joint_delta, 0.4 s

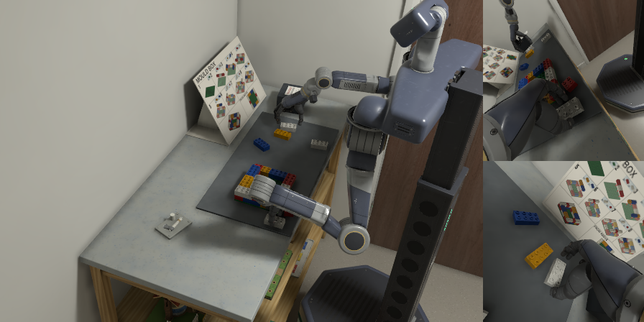R joints 58 53 -86 92 48 -57 8, 539 -196 50, 1 0 -100, 91 41 0, 71, tips 15 4 124, 24 90 125, 6 90 125, -10 40 66, -22 39 60. L joints 106 25 -76 105 65 -111 -85, 298 306 39, -1 0 -100, -22 98 0, 39, tips 15 -20 124, 23 -73 125, 6 -74 126, -10 -40 66, -21 -39 60. Torso joints 604. Base. Camera -300 1441 1269, 43 -66 -62, -83 -56 3

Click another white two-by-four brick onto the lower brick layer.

R500500500500500500500501t500500500i500500500m500500500r500500500l500500500 L508467509491462490470485t500493500i500508500m500510500r500500500l500500500
